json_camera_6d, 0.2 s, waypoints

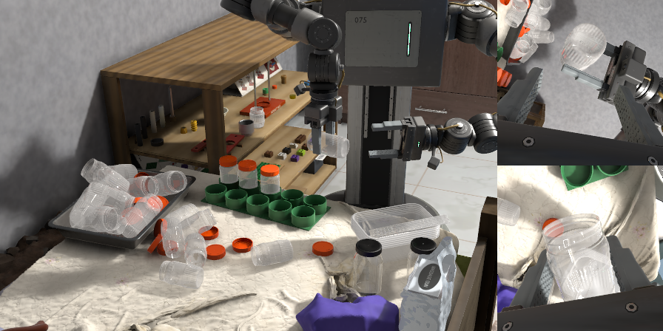R 194 -53 1598, 5 90 44, 60 -38 71, 54. L 326 -63 1592, -100 6 -2, -4 -78 -63, 76. Base. Camera 923, -5 -90 -44
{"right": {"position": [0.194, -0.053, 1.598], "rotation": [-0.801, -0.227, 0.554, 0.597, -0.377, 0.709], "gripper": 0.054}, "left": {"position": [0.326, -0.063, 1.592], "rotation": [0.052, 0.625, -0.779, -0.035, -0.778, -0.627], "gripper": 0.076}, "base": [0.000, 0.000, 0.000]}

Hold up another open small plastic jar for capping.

{"right": {"position": [0.194, -0.053, 1.598], "rotation": [-0.978, -0.046, 0.203, 0.202, -0.438, 0.876], "gripper": 0.044}, "left": {"position": [0.295, -0.063, 1.595], "rotation": [0.043, 0.626, -0.779, -0.037, -0.778, -0.628], "gripper": 0.076}, "base": [0.000, 0.000, 0.000]}
